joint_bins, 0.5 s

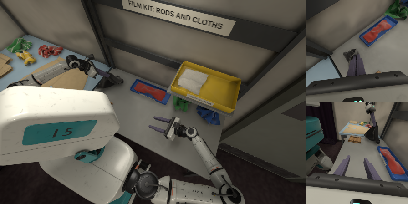R joints 85 76 -106 119 150 -41 -87, 367 -117 136, 4 91 -42, 100 -4 -1, 55. L joints 114 76 -108 106 -83 60 -3, 537 337 191, 49 -27 -83, -52 -85 -3, 2. Torso joints 327. Base. Camera 77 -259 973, 44 22 -87, 43 -90 -1

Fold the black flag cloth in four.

128 128 128 128 128 128 128 110 152 89 154 94 161 201 81 0 128 128 128 128
